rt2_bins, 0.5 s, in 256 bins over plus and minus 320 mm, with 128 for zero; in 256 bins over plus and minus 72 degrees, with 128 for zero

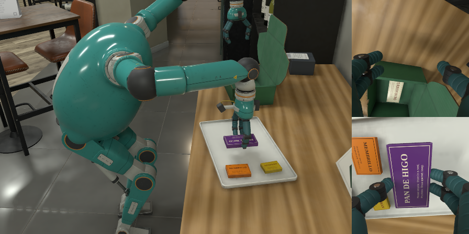R 467 -469 852, -1 -1 -100, -6 100 -1, 49, tips 0 -32 145, 12 34 146, -12 34 146. L 574 224 956, 7 -5 -100, 98 21 6, 78, tips 0 48 146, 12 -47 147, -12 -47 147. Base. Camera 250 -1407 1487, 1 86 -50, 100 -3 -3

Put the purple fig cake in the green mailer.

0 153 177 142 128 126 42 185 128 128 128 128 128 128 128 128 128 128 128 128 128 128 128 96 128 128 128 128 128 128 128 128 128 128 128 128
